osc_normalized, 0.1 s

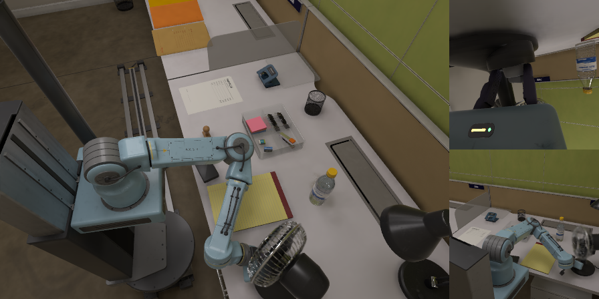R 503 -266 50, 79 -7 -61, 10 99 1, 40. Base. Camera 362 -474 1000, 6 58 -81, 99 -14 -3

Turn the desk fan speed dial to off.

[-0.014, 0.006, 0.000, 0.000, 0.000, 0.000, -0.12, 0.000, 0.000, 0.000]
